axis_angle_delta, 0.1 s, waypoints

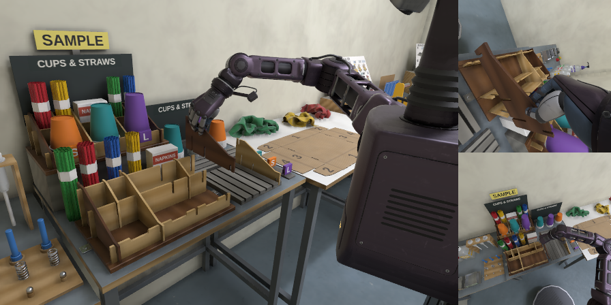R 538 -209 188, 41 -14 -90, 10 99 -11, 1, tips 13 30 104, 18 44 106, 3 43 105, -11 39 102, -23 40 92. Base. Camera 116 448 452, 41 -82 -39, -88 -47 5

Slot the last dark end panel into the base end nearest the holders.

position: 0.4 0.6 -0.1; rotation: 0.65 -0.43 -0.63 0.6; gripper: 0.0; thumb: 0.1 0.9 -0.2; index: -0.1 -0.6 -0.2; middle: 0.0 -0.1 0.0; ring: 0.1 -0.2 -0.1; little: 0.0 0.0 0.0
base: 0.0 0.0 0.0
